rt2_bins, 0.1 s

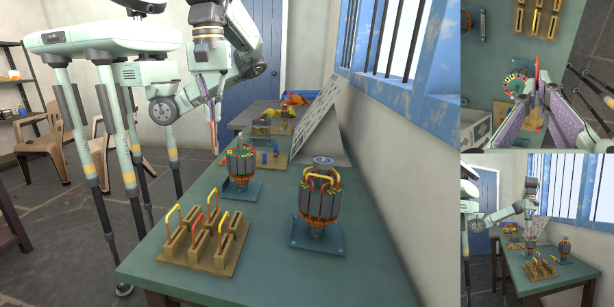R 572 -260 233, 0 0 -100, -95 -30 1, 3. Base. Camera 822 -716 341, -40 84 -37, 91 41 -5

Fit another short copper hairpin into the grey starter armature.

0 130 144 128 128 127 132 255 128 128 128
